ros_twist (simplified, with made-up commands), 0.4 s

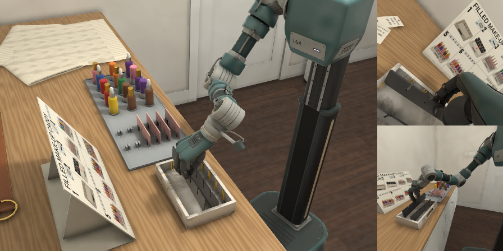R 585 8 97, 2 -14 -99, 97 -24 5, 0, tips 15 40 124, 24 54 125, 7 54 125, -10 43 56, -22 42 51. Base. Camera 1141 661 913, -52 -61 -60, -77 64 2

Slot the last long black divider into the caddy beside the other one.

twist: {linear: {x: -0.001, y: -0.002, z: -0.011}, angular: {x: 0.05, y: -0.01, z: 0.00}}
gripper: {position: 0.000}
thumb: {thumb_x: 0.000, thumb_y: 0.000, thumb_z: 0.000}
index: {index_x: 0.000, index_y: 0.000, index_z: 0.000}
middle: {middle_x: 0.000, middle_y: 0.000, middle_z: 0.000}
ring: {ring_x: 0.000, ring_y: 0.000, ring_z: 0.000}
little: {little_x: 0.000, little_y: 0.000, little_z: 0.000}
cmd_vel: {linear: {x: 0.000, y: 0.000}, angular: {z: 0.000}}
